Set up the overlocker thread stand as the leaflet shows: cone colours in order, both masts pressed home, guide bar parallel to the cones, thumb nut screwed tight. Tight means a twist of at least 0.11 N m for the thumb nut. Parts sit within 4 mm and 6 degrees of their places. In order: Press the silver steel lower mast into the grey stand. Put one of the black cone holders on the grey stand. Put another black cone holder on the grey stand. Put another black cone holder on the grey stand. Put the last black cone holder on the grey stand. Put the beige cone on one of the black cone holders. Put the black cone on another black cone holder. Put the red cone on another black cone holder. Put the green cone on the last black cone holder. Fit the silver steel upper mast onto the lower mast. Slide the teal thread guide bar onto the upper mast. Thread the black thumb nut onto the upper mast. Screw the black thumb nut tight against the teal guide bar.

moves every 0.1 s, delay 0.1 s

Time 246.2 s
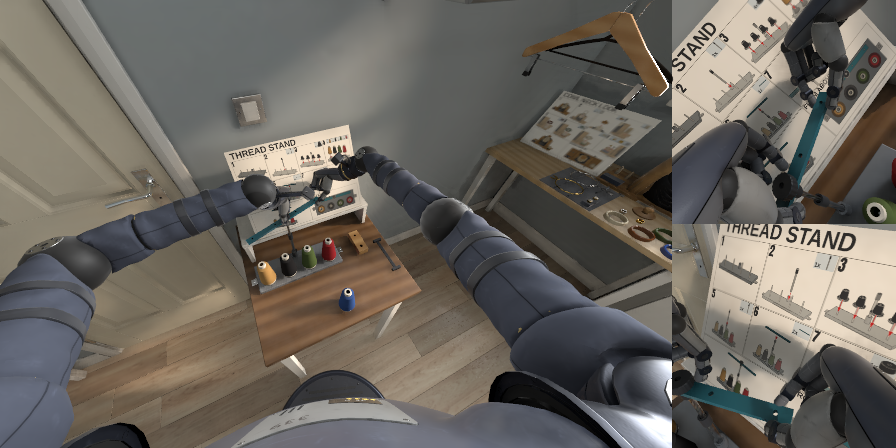C551 R481633385458582462433500574007t515527625i516555625m507545563r490543556l478542551e553583317 L462629362501600500504500400022t515479624i515427625m506457574r490460566l479461560e397578290

hold
Rt502521493i502490496
R498500501501501500500
hold
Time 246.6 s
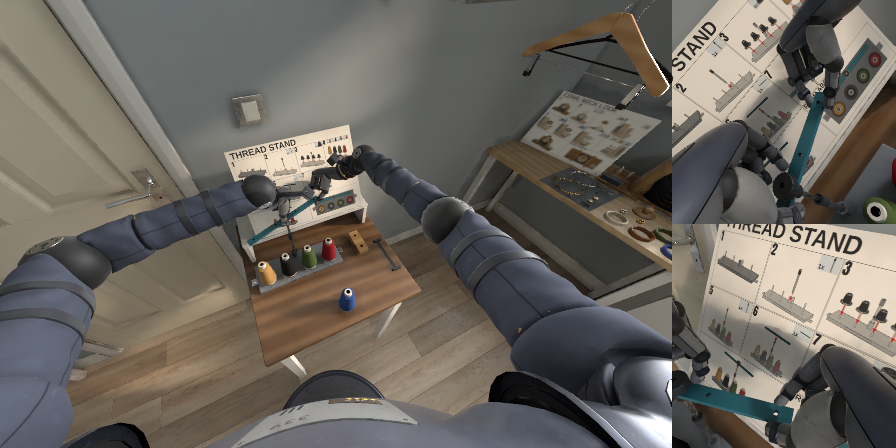C551 R481633386460585465433500575007t515528625i516556625m507545563r490543556l478542551e553582317 L462629362501600500504500400022t515479624i515427625m506457574r490460566l479461560e397578290

hold
R500500500500501501500 L500489500
R502500498499503501500 L498479499
R505500496499504501500 L492477491501497497500
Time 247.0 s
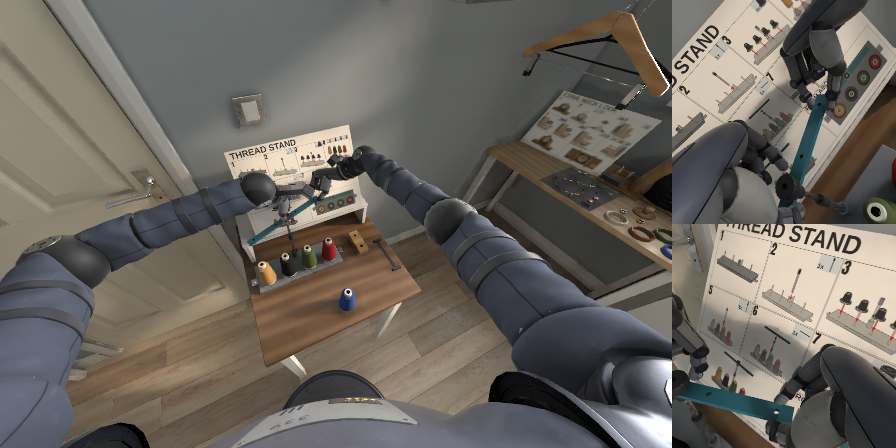C551 R481633385459585465434500576006t515529624i517557625m507545563r490543556l478542551e555583316 L462626362501600500504500400022t515479624i515427625m506457574r490460566l479461560e397577290

R506500494500505501500 L485483481502494494500
R507500493500505501500t503520493 L479491473503491491500
R507499492499505501500t503519494i502486495 L475497468503489489500
R508500492499505501500 L472501463504488488500
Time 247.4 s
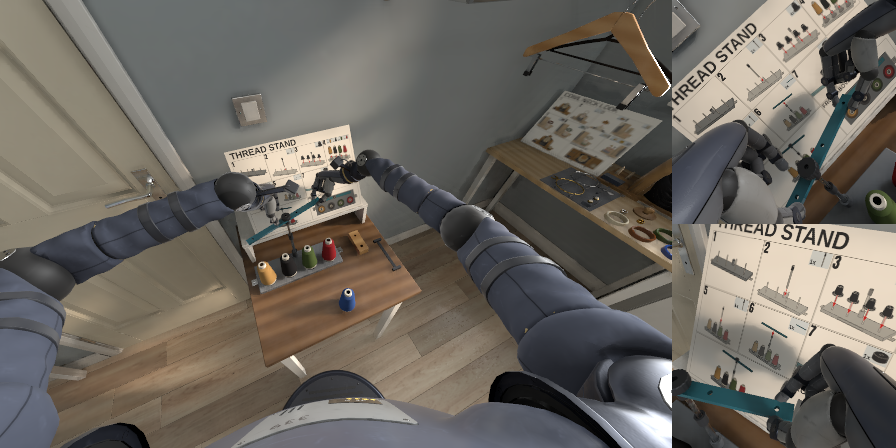C551 R484633383456584468440499580005t515532623i516560626m507545563r490543556l478542551e564586315 L456620353510599505514503401022t515479624i515427625m506457574r490460566l479461560e389576283

R508500491499505501500t503516495i502483494 L470502460504489488500e464498451
R508500490499505502500 L469502457504489489500e466492448
R508500489499505502500t503513496i503480493 L469503456503489489500
R508501489498505501500 L470503457503489489500
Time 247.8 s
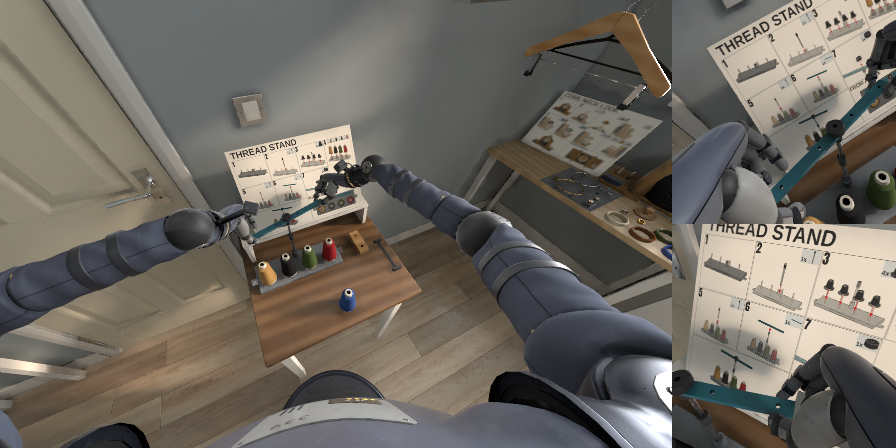C551 R486633380452582470446499584003t515536623i515563627m507545563r490543556l478542551e572588312 L444621337525596514531505405022t515479624i515427625m506457574r490460566l479461560e374576263

R508501489498504501500 L470503457503489489500
R507501489499503501500t502511496 L470502457504489488500
R506500489499503500500 L471503458504488488500
R505500489499503500500 L474503462504488488500
